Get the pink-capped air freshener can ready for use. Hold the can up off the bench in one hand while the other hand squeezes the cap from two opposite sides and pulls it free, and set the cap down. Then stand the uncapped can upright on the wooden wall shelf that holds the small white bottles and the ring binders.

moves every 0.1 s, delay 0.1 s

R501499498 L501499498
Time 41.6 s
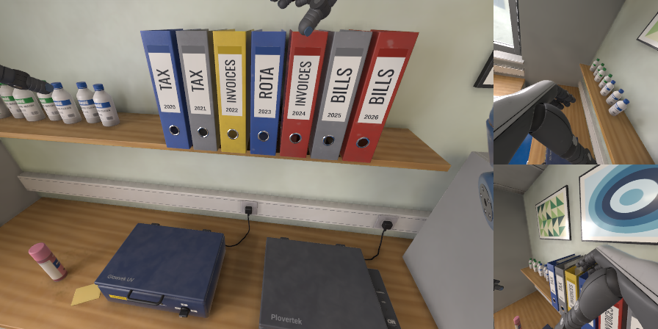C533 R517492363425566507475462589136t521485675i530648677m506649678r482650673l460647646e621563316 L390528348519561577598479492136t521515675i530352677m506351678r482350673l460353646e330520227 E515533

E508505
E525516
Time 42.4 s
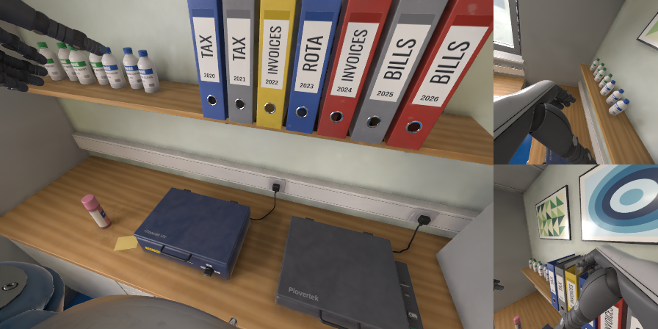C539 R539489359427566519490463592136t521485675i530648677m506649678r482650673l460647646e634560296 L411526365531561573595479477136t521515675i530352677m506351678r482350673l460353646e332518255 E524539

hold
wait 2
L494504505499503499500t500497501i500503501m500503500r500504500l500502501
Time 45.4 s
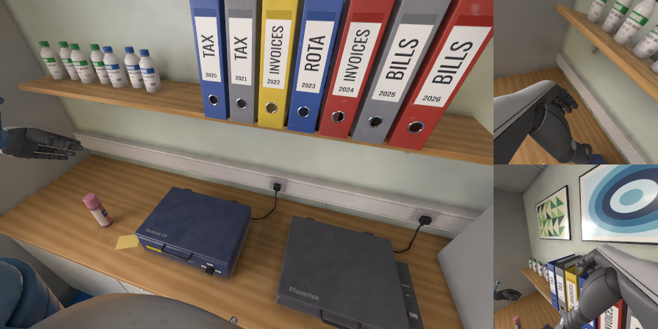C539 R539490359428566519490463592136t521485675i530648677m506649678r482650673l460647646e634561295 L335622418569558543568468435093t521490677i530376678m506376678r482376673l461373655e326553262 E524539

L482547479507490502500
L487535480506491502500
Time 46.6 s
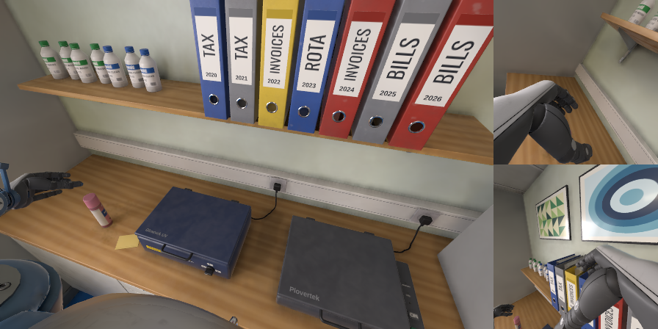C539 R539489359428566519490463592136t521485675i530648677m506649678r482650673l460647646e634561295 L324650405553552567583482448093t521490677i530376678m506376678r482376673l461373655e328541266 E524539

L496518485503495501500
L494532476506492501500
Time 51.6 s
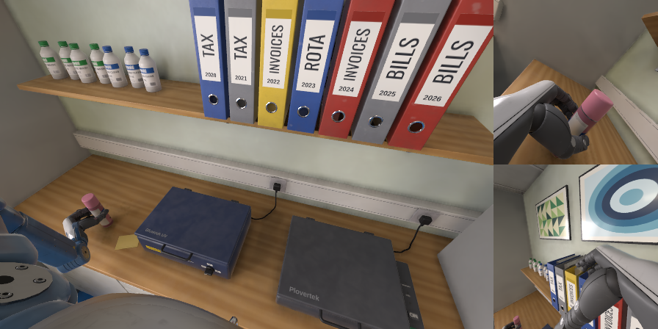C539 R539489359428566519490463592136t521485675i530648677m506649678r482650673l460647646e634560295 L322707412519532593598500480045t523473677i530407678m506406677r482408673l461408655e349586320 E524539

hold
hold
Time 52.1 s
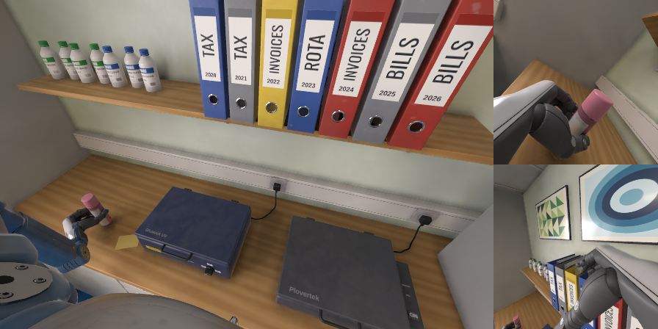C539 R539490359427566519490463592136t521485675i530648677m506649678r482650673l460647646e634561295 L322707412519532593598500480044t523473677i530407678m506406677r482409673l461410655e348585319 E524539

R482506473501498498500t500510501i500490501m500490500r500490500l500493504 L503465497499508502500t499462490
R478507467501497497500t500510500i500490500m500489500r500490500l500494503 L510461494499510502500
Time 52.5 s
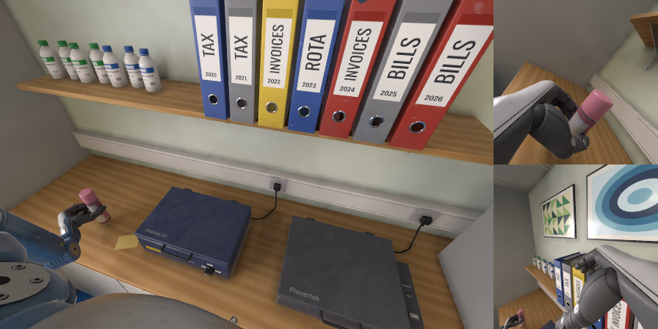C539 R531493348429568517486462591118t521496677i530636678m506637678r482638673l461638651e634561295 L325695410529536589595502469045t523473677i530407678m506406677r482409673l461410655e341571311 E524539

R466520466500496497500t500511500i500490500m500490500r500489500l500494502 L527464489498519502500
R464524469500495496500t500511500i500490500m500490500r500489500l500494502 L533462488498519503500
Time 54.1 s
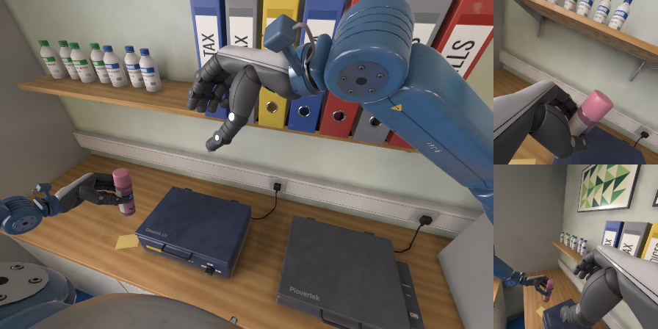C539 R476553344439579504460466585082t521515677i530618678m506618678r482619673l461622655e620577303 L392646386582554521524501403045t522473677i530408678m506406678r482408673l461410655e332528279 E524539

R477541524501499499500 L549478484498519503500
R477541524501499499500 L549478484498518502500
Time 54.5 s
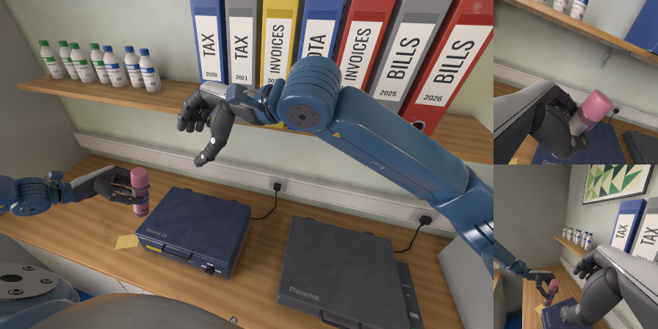C539 R466570354441581502457466584082t521515677i530618678m506618678r482619673l461622655e612585305 L412638379582558498499498400045t521473677i530408678m506406678r482408673l461410655e336520283 E524539

R480537523501499499500 L539483487498514501500
R482534522501499499500e478519504 L535485488498513501500
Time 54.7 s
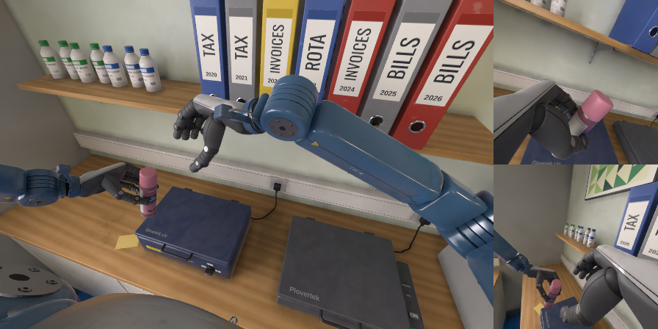C539 R462577358442581501456467583082t521515677i530618678m506618678r482619673l461622655e610587306 L418635376580559490490497401045t522473677i530408678m506406678r482408673l461410655e337518285 E524539

R484530520 L529487489499511501500
R486526517501500500500 L524488491499509501500e511489520
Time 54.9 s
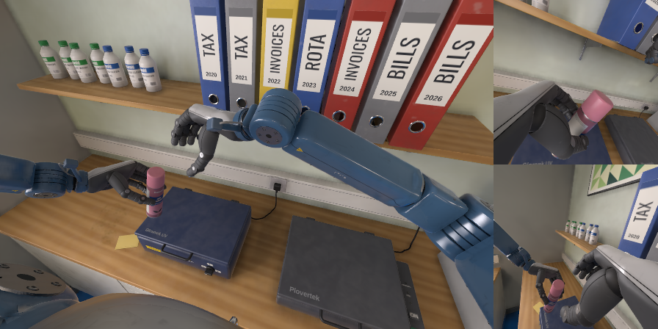C539 R458584362442582500454467582082t521515677i530618678m506618678r482619673l461622655e606591307 L425633373578559482481495402045t521473677i530408678m506406678r482408673l461410655e339515289 E524539

R488521513501500500500 L519490493499506501500e511490519
R491517511 L514492494499504500500e509492516
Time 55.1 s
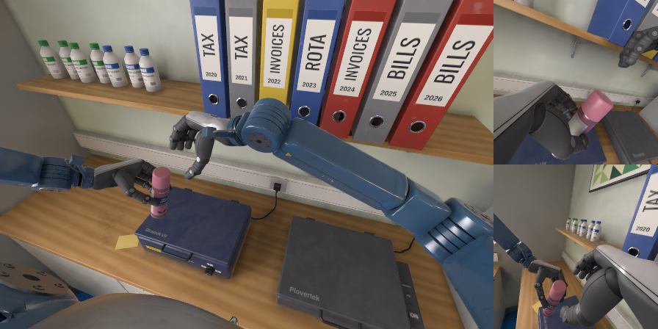C539 R454592367443582500453467582082t521515677i530618678m506618678r482619673l461622655e602594307 L431631371576560475474494404045t521473677i530408678m506406678r482408673l461410655e342511293 E524539

R494514509501500500500 L509495495500503500500e505499510
R496509506 Le502502507
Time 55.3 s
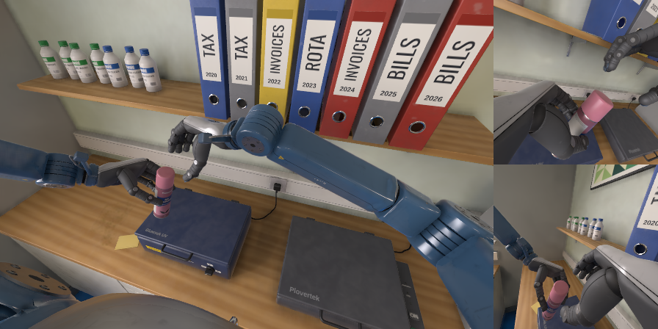C539 R452596369443582500453467582082t521515677i530618678m506618678r482619673l461622655e600596307 L433630370575560473471493404045t521473677i530408678m506406678r482408673l461410655e343510294 E524539

R498504502
hold
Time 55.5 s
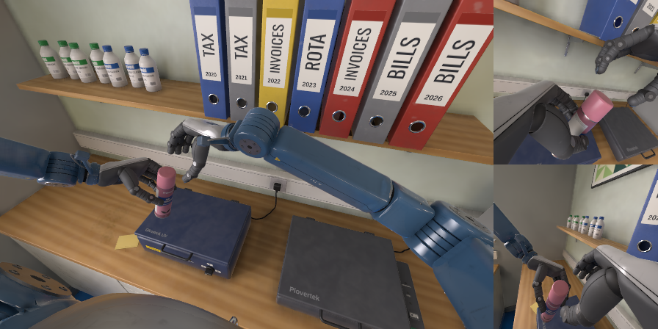C539 R451597371443582500452467582082t521515677i530618678m506618678r482619673l461622655e599596307 L434629370575560472470493405045t521473677i530408678m506406678r482408673l461410655e343510295 E524539

R501499498
hold
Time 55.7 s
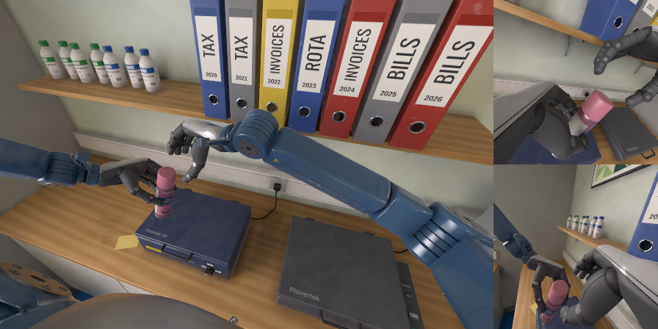C539 R451598371443582500453467582082t521515677i530618678m506618678r482619673l461622655e599597307 L434630370575560472471493405045t521473677i530408678m506406678r482408673l461410655e343510295 E524539

hold
hold
R501498498
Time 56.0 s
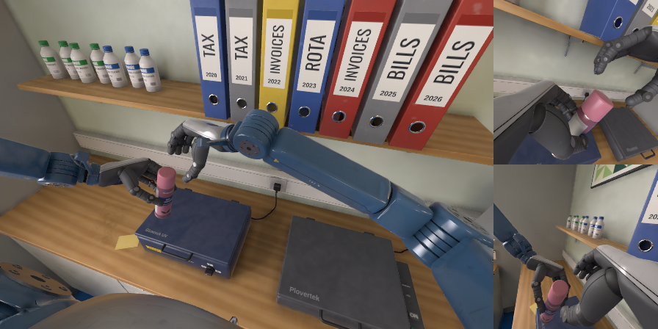C539 R451598371443582500453467582082t521515677i530618678m506618678r482619673l461622655e599597307 L434630370575560473471493405045t521473677i530408678m506406678r482408673l461410655e343510295 E524539

R502498497
L501498498
R501498497
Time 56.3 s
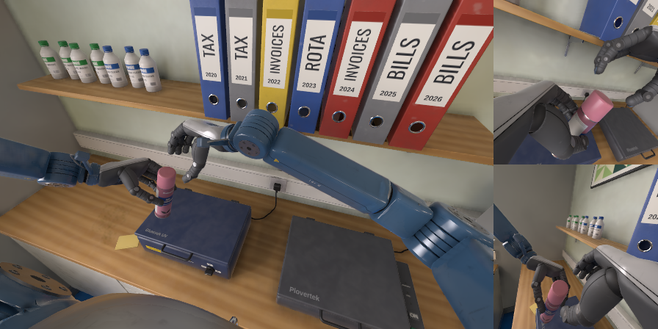C539 R451597371443582500453467582082t521515677i530618678m506618678r482619673l461622655e599596307 L434630370575560473471493405045t521473677i530408678m506406678r482408673l461410655e343510295 E524539

hold
hold
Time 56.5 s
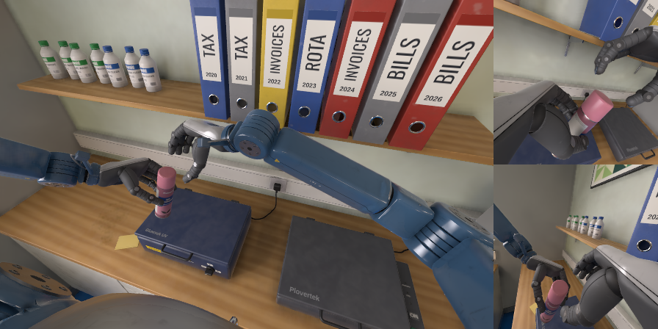C539 R451597371443582500453467582082t521515677i530618678m506618678r482619673l461622655e599596307 L434630370575560473471493405045t521473677i530408678m506406678r482408673l461410655e343510295 E524539

R495501496500500499500 Lt498462490i499520494r501508497
R489505494t500502500i500499500m500498500r500498500l500498500
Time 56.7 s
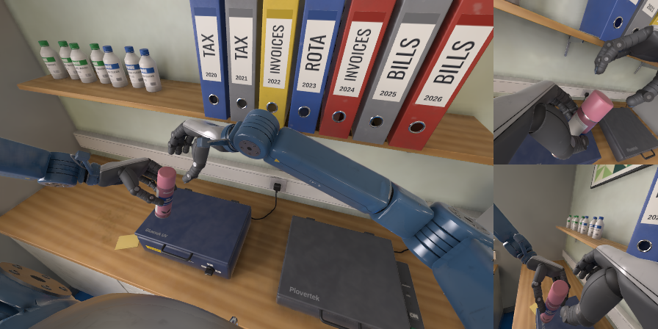C539 R451597371443582500453467582082t521515677i530618678m506618678r482619673l461622655e599596307 L434630370575560473471493405045t521473677i530408678m506406678r482408673l461410655e343510295 E524539

R484508493t500506500i500495500m500495500r500495500l500495500
R483510494m500495500r500495500l500495500
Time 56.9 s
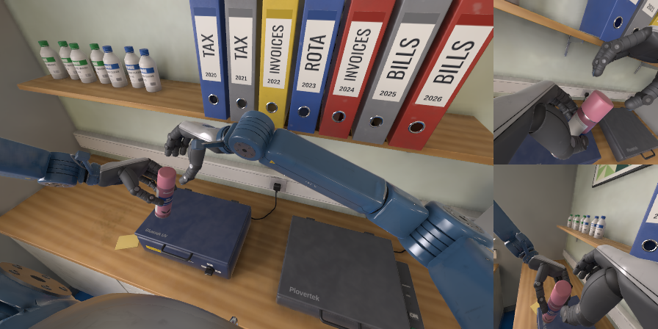C539 R448599370444583500452467582081t521516677i530618678m506617678r482618673l461620655e597597308 L434630370575560473471493405045t521473677i529408678m505406678r482408673l461410655e343510295 E524539

R484511494t500505500i500495500m500495500r500495500l500495500e489498505
R488512496t500504500i500495500m500495500r500495500l500495500e494489506
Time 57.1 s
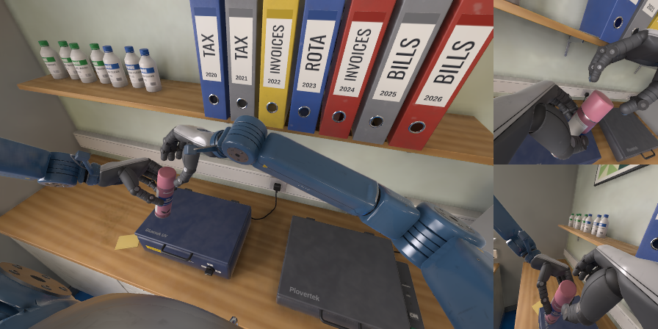C539 R443602369444583500452468582071t521520677i530613678m506613678r482614673l461616655e594597309 L434630370575560473471493405045t521473677i529408678m505406678r482408673l461410655e343510295 E524539

R491511497t500504500i500495500m500495500r500495500l500495500e496487506
R493510498i500495500m500495500r500495500l500495500e495490505
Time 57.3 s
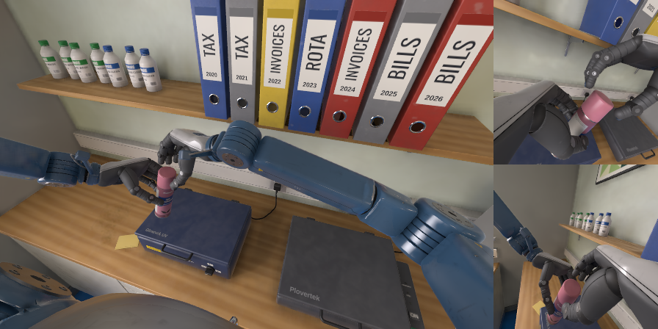C539 R442604369444583500452468582067t521522677i530611678m506610678r482611673l461613655e594596310 L434630370575560473471493405045t521473677i529408678m505406678r482408673l461410655e344510295 E524539

R494508497t500504500i500494500m500495500r500495500l500495500e496493504
R495506497t500504500i500494500m500495500r500495500l500495500e496492504
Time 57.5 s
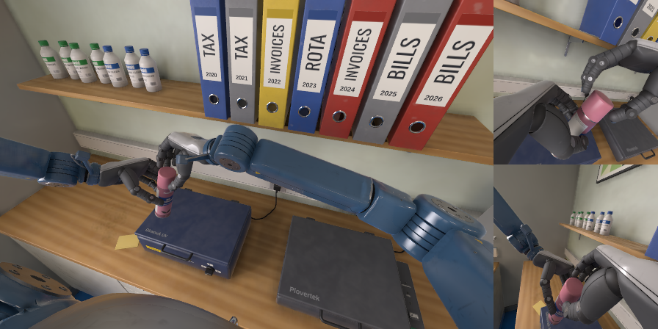C539 R440607368444583500452467582061t522524677i530607678m506606678r482607673l461609655e594593311 L434630370575560473471493405045t521473677i529408678m505406678r482408673l461410655e343510295 E524539

R498503498t500504500i500494500m500495500r500495500l500495500
Rt500504500i500494500m500495500r500495500l500495500
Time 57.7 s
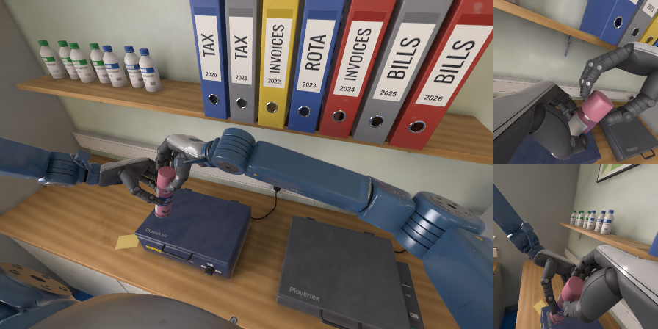C539 R439608368444583500452467582054t522527677i530603678m506603678r483604673l461606655e594592311 L434630370575560473471493405045t521473677i529408678m505406678r482408673l461410655e343510295 E524539

Rt500504500i500494500m500495500r500495500l500495500
Rt500504500i500494500m500495500r500495500l500495500
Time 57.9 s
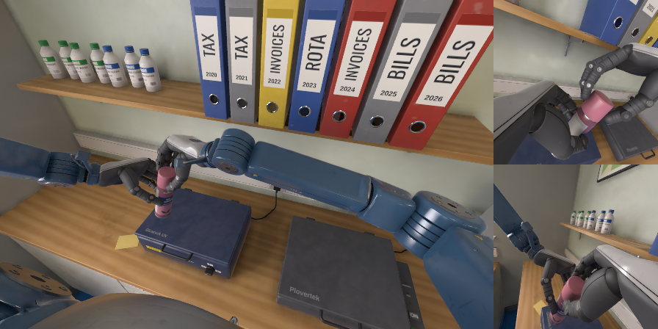C539 R439608368444583500452467582049t522529677i530599678m506600678r483601673l461603655e594592311 L434630370575560473471493405045t521473677i529408678m505406678r482408673l461410655e343510295 E524539

Rt500499500i500499500m500495500r500495500l500495500
Rt500502500i500497500m500499500r500494500l500494500
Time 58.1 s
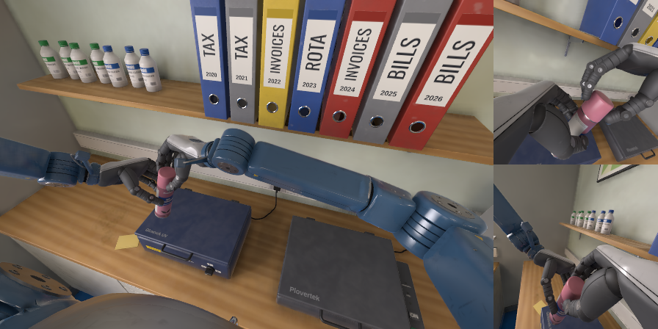C539 R439608369444583500453467582048t522528677i530598679m506598678r483598673l461600655e594592311 L434630370575560473471493405045t521473677i529408678m505406678r482408673l461410655e343510295 E524539

Rt501516497i500491498m500498499r500494500
Rt502530493i500485496m500495498
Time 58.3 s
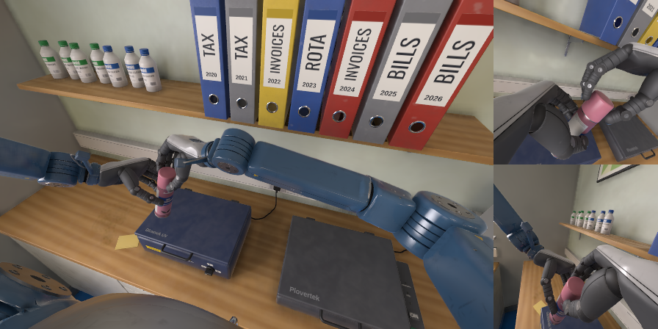C539 R439608369444583500453467582047t522529677i530597679m506598678r483594673l461596655e594592311 L434630370575560473471493405045t521473677i529408678m505406678r482408673l461410655e343510295 E524539

Rt503538490i499480494m500491497
Rt503536490
Rt502536490i499477494m500488497r500498500l500498500
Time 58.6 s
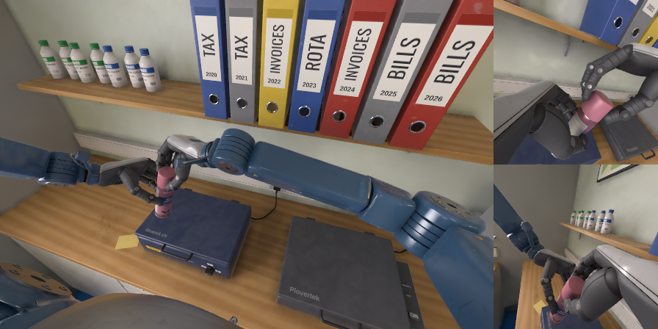C539 R439608368444583500453467582044t522532676i530598679m506598678r483592673l461595655e594592311 L434629370575560473471493405045t521473677i529408678m505406678r482408673l461410655e343510295 E524539

hold
Rm501488496
R501496498e499492503
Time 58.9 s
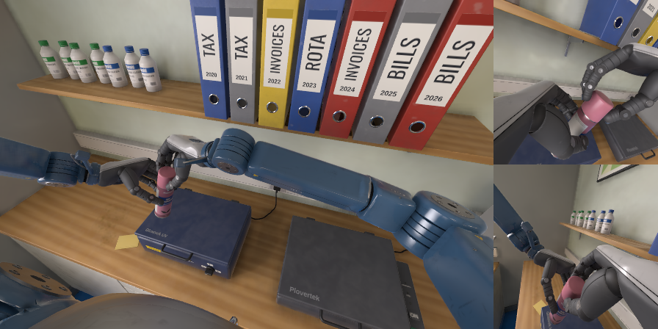C539 R439608368444583500453468582044t522532677i530597679m505597678r483590673l461594655e594592311 L434630370575560473471493405045t521473677i529408678m505406678r482408673l461410655e343510295 E524539

R502494498e501486504
R503491498501500500500e501482505
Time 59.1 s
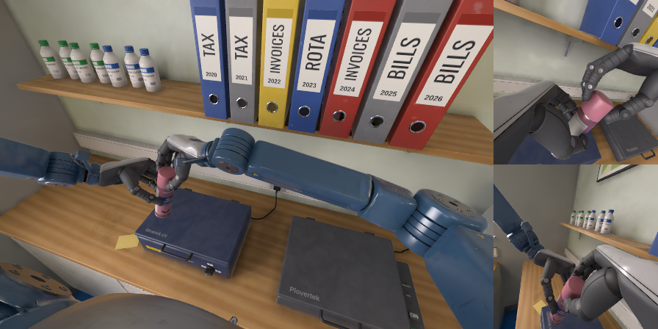C539 R439607368444583500453468582044t522532677i530597679m506597678r483590673l461593655e594589312 L434629370575560473471493405045t521473677i529408678m505406678r482408673l461410655e343510294 E524539

R504488497e504481504
R506485497e503481504
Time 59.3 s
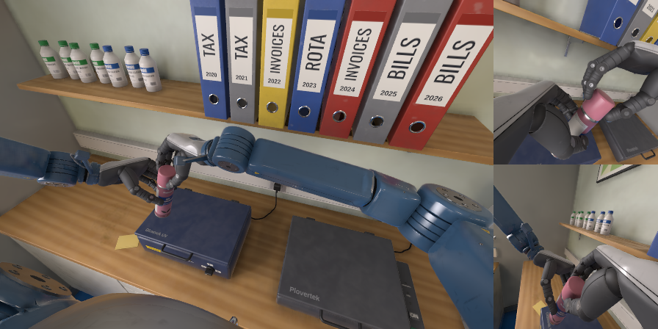C539 R440605368444583501453467582044t521532677i530597679m506597678r483590673l461593655e596585312 L434629370575560473471493405045t521473677i529408678m505406678r482408673l461410655e343510295 E524539

R507483497
R507479497
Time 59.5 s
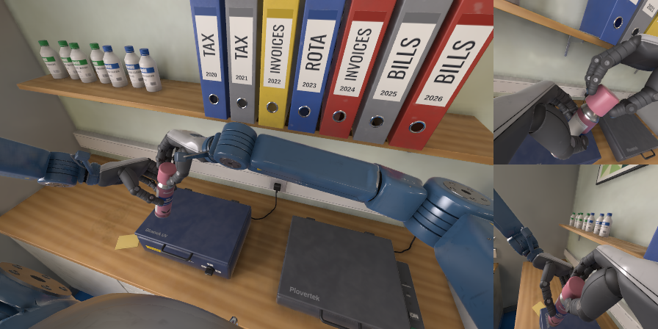C539 R440603368444583501453467582044t521532677i531597679m506597678r483590673l461593655e596584313 L434630370575560473471493405045t521473677i529408678m505406678r482408673l461410655e343510295 E524539

R508477497
R507479497t505536489
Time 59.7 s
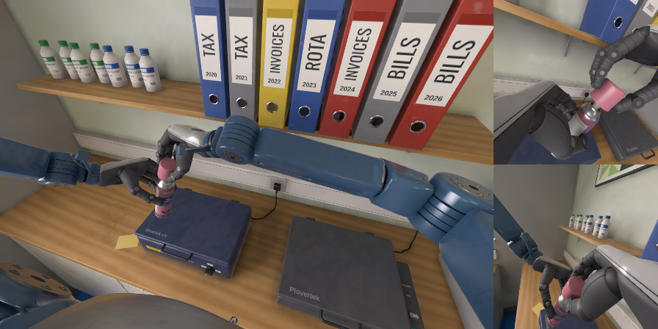C539 R442597368444583501453467582044t520532677i531597679m506597678r483590673l461593655e598579313 L434629370575560473471493405045t521473677i529408678m505406678r482408673l461410655e343510295 E524539

R506483498
R503489498
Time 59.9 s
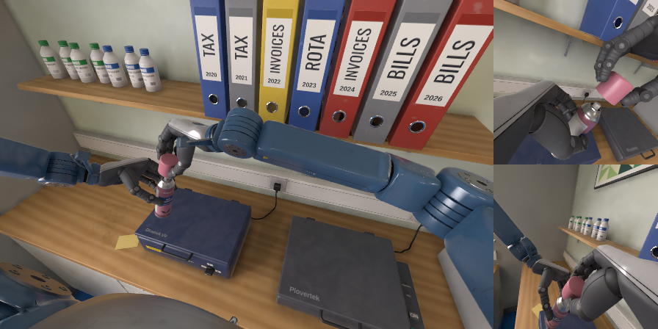C539 R443594368444583501453467582043t521532676i531597679m506597678r483590673l461593655e599577313 L434629370575560473471493405045t521473677i529408678m505406678r482408673l461410655e343510295 E524539

R502495498
hold
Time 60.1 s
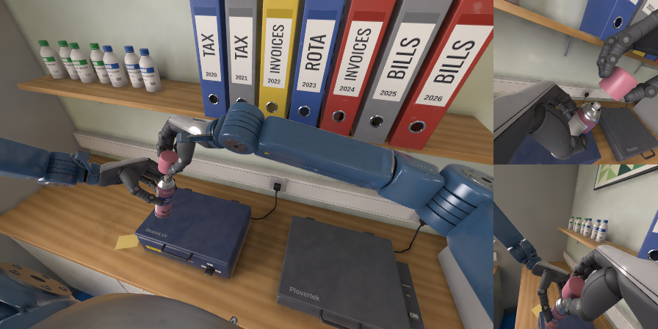C539 R444593368444583501453467582043t521533676i531597679m506597678r483590673l461593655e599576313 L434629370575560473471493405045t521473677i529408678m505406678r482408673l461410655e343510295 E524539

hold
R507504493 L499494501500498499500
R515510487500500499500 L498490504501496499500
